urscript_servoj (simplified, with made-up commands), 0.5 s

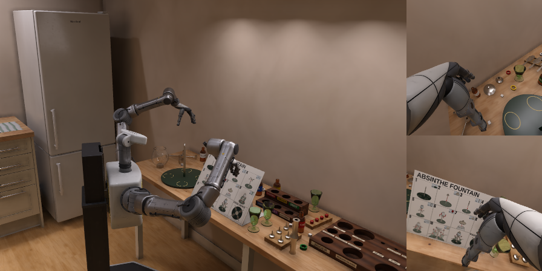R joints 81 82 -36 99 -75 85 -145, 522 -239 1054, -7 29 -96, 97 26 0, 104, tips 9 -10 133, 25 112 135, 7 113 135, -11 113 131. L joints 0 126 31 96 116 -76 42, 522 473 1134, 5 -18 -98, -97 -26 0, 104, tips 9 10 133, 25 -112 135, 6 -113 135, -11 -113 131. Torso joints 448. Base. Camera -110 -1778 1782, 30 90 -30, 95 -31 3
right: servoj([1.4157, 1.4327, -0.6200, 1.7339, -1.3017, 1.4853, -2.5318])
right: rq_move(0)
right: set_thumb([0.009, -0.010, 0.133])
right: set_index([0.025, 0.112, 0.135])
right: set_middle([0.007, 0.113, 0.135])
right: set_ring([-0.011, 0.113, 0.131])
left: servoj([0.0052, 2.2029, 0.5477, 1.6681, 2.0280, -1.3324, 0.7328])
left: rq_move(0)
left: set_thumb([0.009, 0.010, 0.133])
left: set_index([0.025, -0.112, 0.135])
left: set_middle([0.006, -0.113, 0.135])
left: set_ring([-0.011, -0.113, 0.131])
set_torso([0.448])
set_base([0.000, 0.000, 0.0000])

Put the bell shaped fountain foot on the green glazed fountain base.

right: servoj([1.4160, 1.4316, -0.6206, 1.7333, -1.3023, 1.4854, -2.5315])
left: servoj([0.0044, 2.2026, 0.5474, 1.6679, 2.0275, -1.3316, 0.7325])
set_base([0.008, 0.012, -0.0072])
